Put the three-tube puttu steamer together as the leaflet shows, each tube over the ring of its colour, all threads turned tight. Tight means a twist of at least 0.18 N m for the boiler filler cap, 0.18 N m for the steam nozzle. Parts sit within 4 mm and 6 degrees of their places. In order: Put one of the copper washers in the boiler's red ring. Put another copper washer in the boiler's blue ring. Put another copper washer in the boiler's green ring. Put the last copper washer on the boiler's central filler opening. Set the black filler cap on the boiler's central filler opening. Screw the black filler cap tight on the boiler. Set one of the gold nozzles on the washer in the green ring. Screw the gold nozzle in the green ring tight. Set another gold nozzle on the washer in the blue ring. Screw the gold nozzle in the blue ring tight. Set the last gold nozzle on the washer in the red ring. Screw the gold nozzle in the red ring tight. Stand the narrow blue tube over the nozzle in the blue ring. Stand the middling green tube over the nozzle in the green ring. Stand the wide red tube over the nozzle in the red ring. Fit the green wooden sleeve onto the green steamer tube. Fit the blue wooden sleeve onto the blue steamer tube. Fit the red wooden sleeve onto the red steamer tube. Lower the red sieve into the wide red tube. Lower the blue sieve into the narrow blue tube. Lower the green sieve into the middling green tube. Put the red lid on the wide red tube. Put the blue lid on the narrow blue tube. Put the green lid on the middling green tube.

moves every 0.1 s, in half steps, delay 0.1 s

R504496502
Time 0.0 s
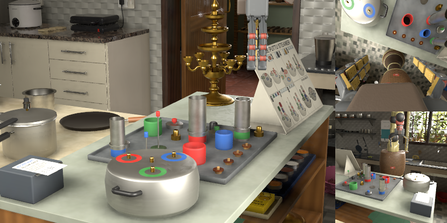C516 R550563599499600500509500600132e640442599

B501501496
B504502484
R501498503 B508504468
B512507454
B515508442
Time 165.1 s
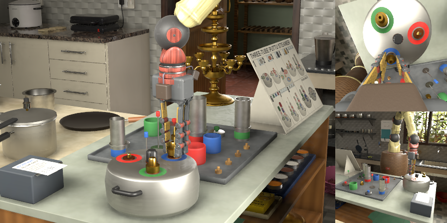C516 R498609577500600500426500567030e577472587

R502496501500610500500
R502496501502610501500
R502496501502610501500
R502496501502610501500
R502496501500610500500
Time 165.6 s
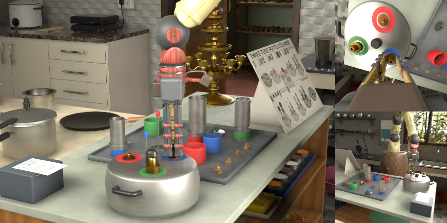C516 R498609577500600500519500598030e577472587

R502496501502610501500
R501496503502610501500
R501496503502610501500
R501496503502610501500
R501496503502608501500
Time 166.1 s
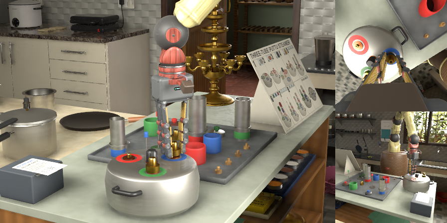C516 R498609577501600500593500536030e577472588

R501496503502608501500
R501496503504610502500
R503496503504610502500
R503496503502610501500
R503496503502606501500
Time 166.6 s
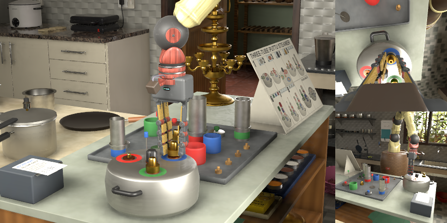C516 R498609577501600500580499440030e577472587

R503496503502586501500
R503496503502562501510
R503496503502534501509
R503496503502512501500
hold
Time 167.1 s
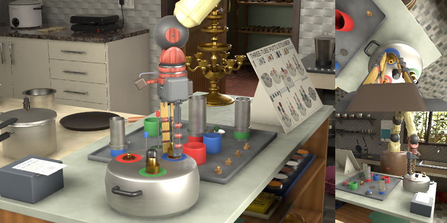C516 R498609577500600499533499405031e577472588

hold
hold
hold
hold
hold
R504496502500456500500
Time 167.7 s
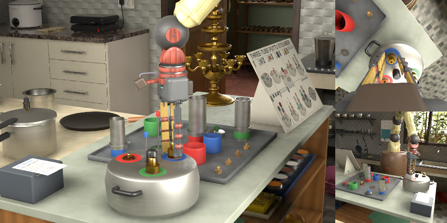C516 R498609577500600500533500405039e577472588

R504496502500410500500
R503496499500392500500
R503496499498390499500
R504496502497390501500
R504496502497390501500
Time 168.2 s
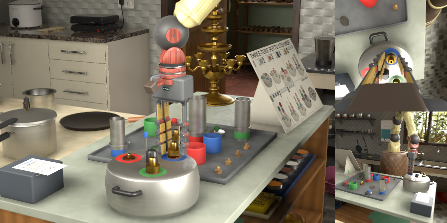C516 R498609577500600500587500451039e577472587

R504496502500392500500
R504496502500392500500
R502498501500390500500
R502496501498390499500
R504496500498390499500
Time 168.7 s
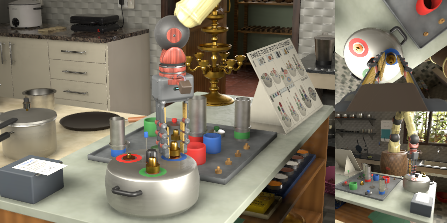C516 R498609577500600500588500548039e577472587

R504496502497390501500
R504496502499390502500
R502496501500392500500
R503496499500392500500
R503498499500390500500
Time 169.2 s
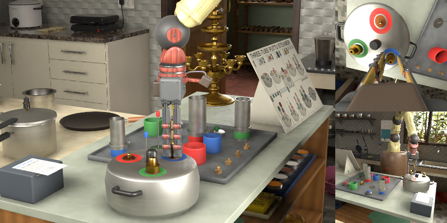C516 R498609577500600500505500600039e577472588

R504496502500390500500
R504496502498390499500
R504496502498390499500
R502496501500392500500
R502496501499392502500
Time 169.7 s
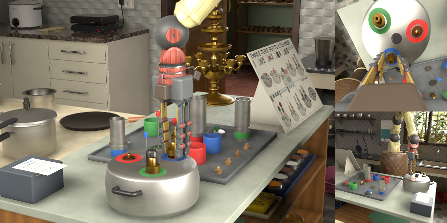C516 R498609577500600500418500557039e577472588

R503496499497390501500
R504496500498390499500
R504496502500390500500
R502496501499390502500
R502496501499392502500
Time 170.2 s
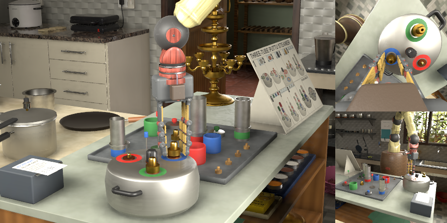C516 R498609577500600500408500461039e577472587

R504496502500392500500
R504496500498394499500
R503496499498412499500
R502496501500436500500
R504496502500466500500
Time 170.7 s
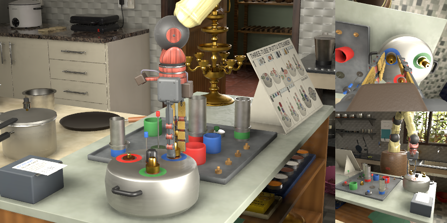C516 R498609577500600500478500402039e577472588

hold
hold
R502496501499500502486
hold
hold
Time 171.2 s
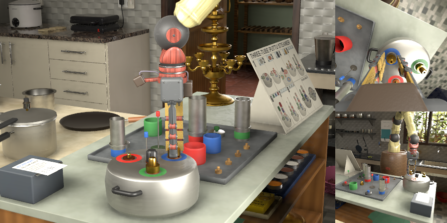C516 R498609577500600500494500400039e577472588

hold
hold
hold
hold
hold
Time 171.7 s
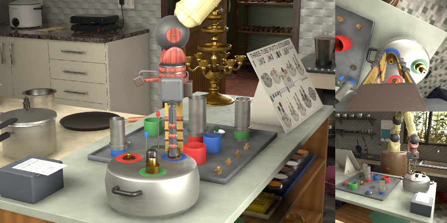C516 R498609577500600500494500400030e577472588

hold
hold
R504496502500546500500
R504498502503592499500
R504498502503610499500
R504498502500610500500
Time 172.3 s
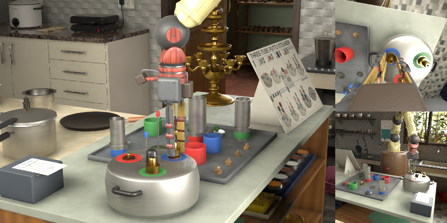C516 R498609577500600500462500408030e577472587

R504496502500610500500
R504496502502608501500
R504496502502610501500
R504496502500610500500
R504498502500610500500
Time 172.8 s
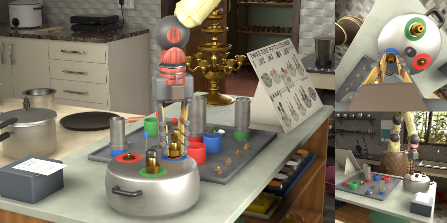C516 R498609577500600500401500484030e577472587

R504498502502610501500
R504496502502610501500
R502496501502610501500
R502496501502610501500
R502498501502610501500
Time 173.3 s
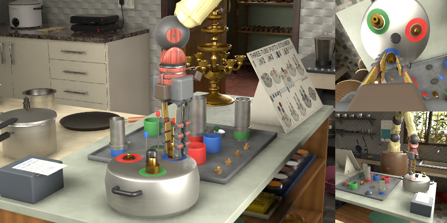C516 R498609577500600500434500575030e577472588

R502498501502610501500
R501498503502610501500
R501498503502610501500
R501496503502610501500
R501496503503610499500
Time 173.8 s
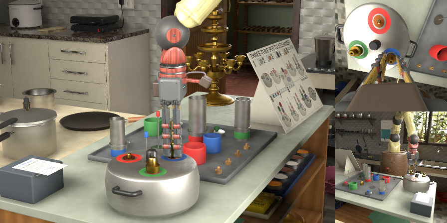C516 R498609577500600499530501595030e577472588

R501496503503610499500
R501498503503610499500
R503498503503608499500
R503498503503608499500
R503498503503610499500
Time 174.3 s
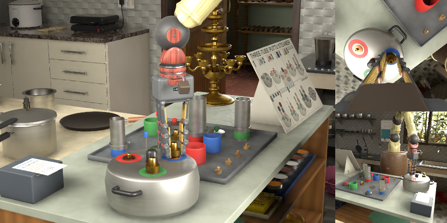C516 R498609577500600499597501525030e577472588

R503498503503610499500
R503498503503610499500
R503496503503610499500
R503496503502606501500
R503496503500588500500
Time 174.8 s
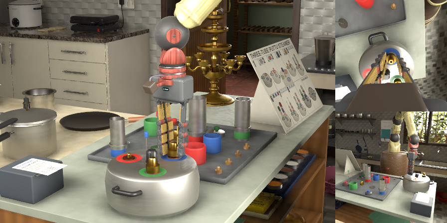C516 R498609577500600500572500431030e577472587

R503496503500564500510
R503496503502534501508
hold
hold
hold
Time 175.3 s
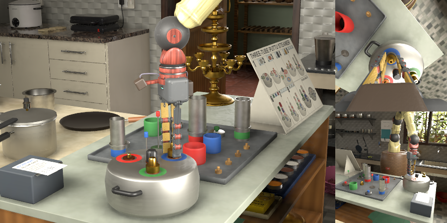C516 R498609577500600500530500405031e577472588

R504496500
hold
R504496500500500500500
hold
hold
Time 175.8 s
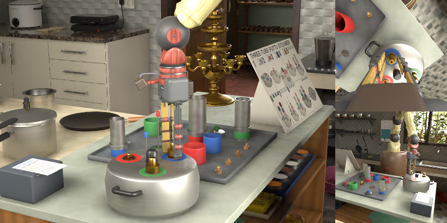C516 R498609577500600500531500405038e577472587

R502496501500454500500
R503496499498410499500
R503496499498392499500
R502496501500390500500
R504496502500390500500
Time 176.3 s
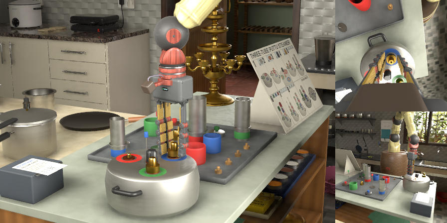C516 R498609577500600500581500441038e577472587

R504496502498390499500
R504496502498390499500
R502496501498390499500
R503496499498390499500
R503496499497390501500
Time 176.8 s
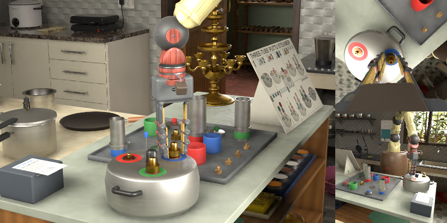C516 R498609577500600500593499538038e577472587

R504496502499390502500
R504496502500390500500
R504496502498390499500
R502498501498390499500
R502498501500390500500
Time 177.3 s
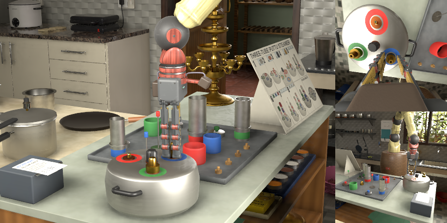C516 R498609577500600500516500599038e577472587

R504496500500390500500
R504494500498390499500
R504496502498390499500
R501498503499390502500
R502496501499390502500
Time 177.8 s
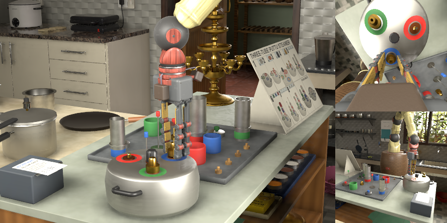C516 R498610577500600500424500565038e577472587

R503494499498390499500
R504496500498390499500
R504498502500390500500
R502496501500390500500
R502496501498390499500
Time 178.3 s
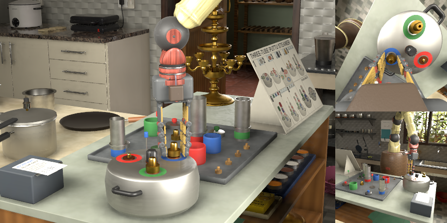C516 R498610577500600500405500470038e577472587

R502496501497390501500
R504496502497390501500
R504496500500394500500
R504496500500414500500
R503496499500438500500
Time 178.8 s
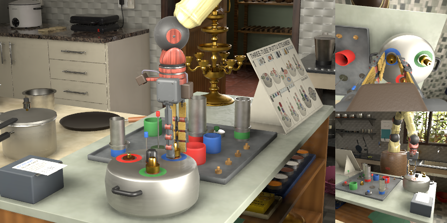C516 R498610577500600500473500404038e577472587

R502496501500466500500
hold
hold
R504496502499500502486
hold
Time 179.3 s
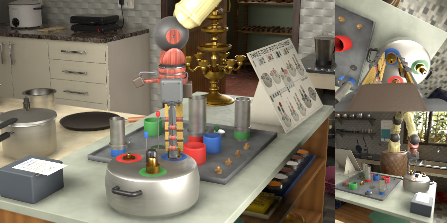C516 R498610577500600501494501400038e577472587

hold
hold
hold
hold
hold
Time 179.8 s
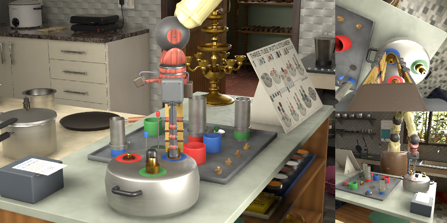C516 R498609577500600500494500400030e577472587

hold
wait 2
R503496503500546500500
R503496503500590500500
R503496503503610499500
R503496503503612499500
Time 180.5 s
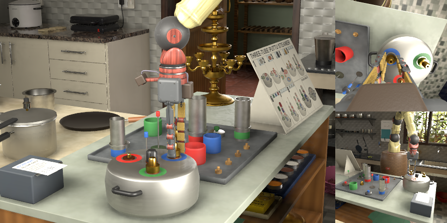C516 R498610577500600500463499407030e577472588

R503496503503612499500
R503496503503610499500
R503496503503612499500
R503496503503612499500
R503496503503612499500
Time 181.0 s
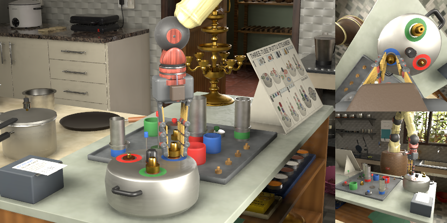C516 R498610577500600499402499482030e577472588

R503496503503610499500
R503496503501610498500
R503496503500612500500
R503496503500612500500
R504496502500612500500
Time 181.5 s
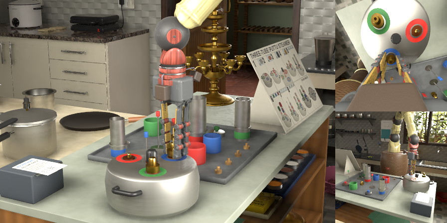C516 R498610577500600500433500574030e577472588

R504496502501612498500
R504496502503612499500
R503496503502610501500
R503496503501610503500
R503496503502610501500
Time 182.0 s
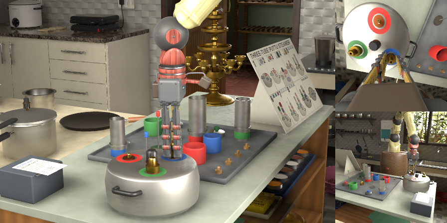C516 R498610577500600500529500596030e577472587

R503496503502610501500
R501496503502610501500
R501496503502610501500
R501496503502610501500
R501496503502610501500
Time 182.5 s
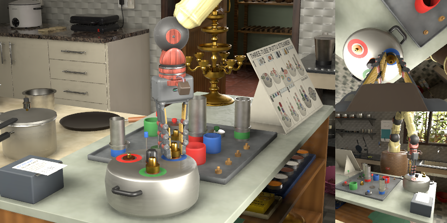C516 R498610577501600500597500526030e577472588

R503496503504610502500
R503496503504610502500
R503496503502610501500
R503496503502608501500
R503496503502588501500
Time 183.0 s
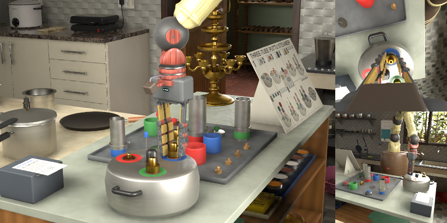C516 R498610577500600499573499432030e577472588

R503496503502564501510
R503496503503534499509
hold
hold
R503496503502500501500
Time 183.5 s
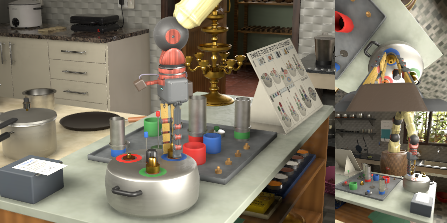C516 R498610577501600499531499405030e577472588

hold
hold
hold
hold
hold
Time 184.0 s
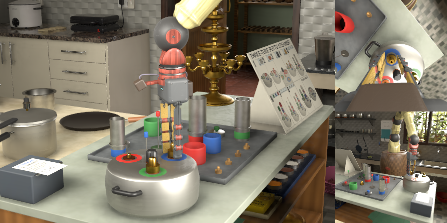C516 R498610577501600500531500405039e577472587

R504496502500454500500
R504496502499410502500
R502496501497392501500
R502496501498390499500
R504496502500390500500
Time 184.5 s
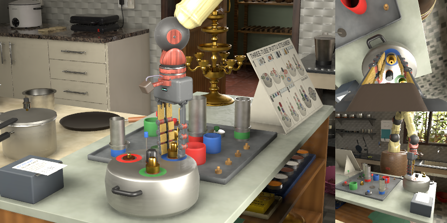C516 R498610577500600500575500433039e577472588

R504496500500390500500
R504496500498390499500
R502496501498390499500
R502496501498390499500
R502496501498390499500
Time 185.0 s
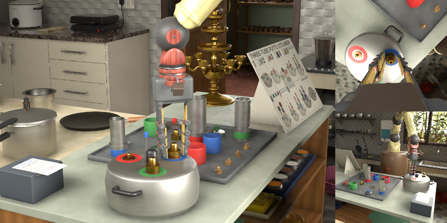C516 R498610577500600500596500529039e577472587

R504496502498390499500
R504496502499390502500
R504496502499390502500
R504496500498390499500
R502496501498392499500
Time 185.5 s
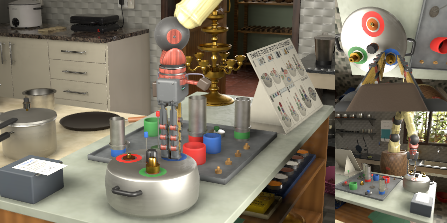C516 R498610577500600500526500597039e577472587

R502498501500392500500
R502498501500390500500
R504496500498390499500
R502494501498390499500
R504496502497390501500
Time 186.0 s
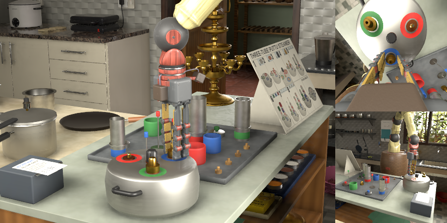C516 R498610577501600500431500573039e577472587

R504496502497390501500
R504496502500390500500
R502496501500390500500
R503498499498390499500
R503496499497390501500
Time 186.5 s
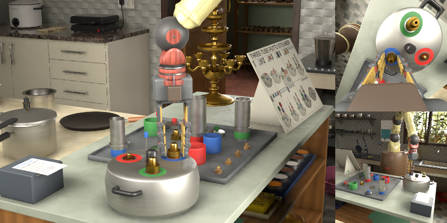C516 R498610577501600500402501480039e577472587

R502496501497390501500
R504496502500392500500
R504496502500394500500
R503496499497412501500
R502496501497438501500
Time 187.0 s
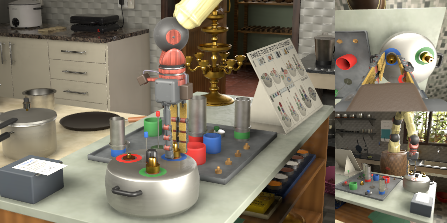C516 R498610577500600500465501406039e577472587

R504496502500466500500
hold
hold
R503496499500502500477
hold
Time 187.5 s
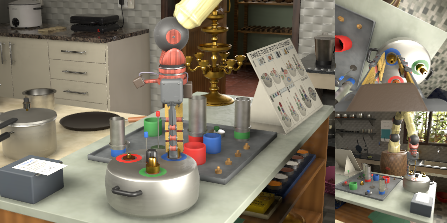C516 R498610577500600500494500400039e577472587

R504496502
hold
hold
hold
hold
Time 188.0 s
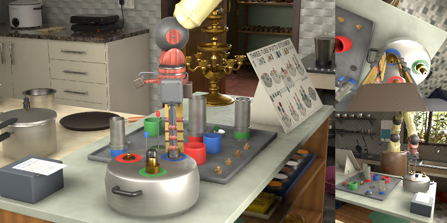C516 R498610577500600500493500400031e577472587

hold
hold
hold
hold
hold
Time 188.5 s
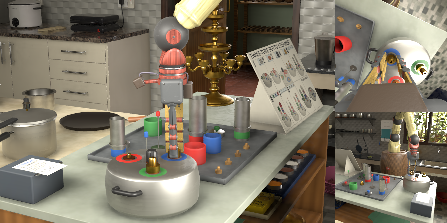C516 R498610577500600500494500400030e577472587

R503496503500544500500
R503496503502588501500
R503496503502606501500
R503496503502608501500
R503496503502608501500
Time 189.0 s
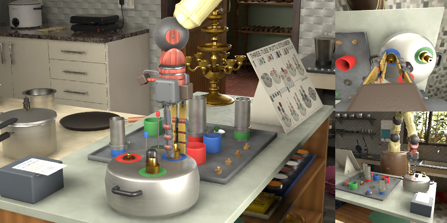C516 R498610577500600499446500416029e577472588

R503496503504608500500
R503496503504608500500
R503496503503608499500
R503496503503610499500
R503496503503610499500
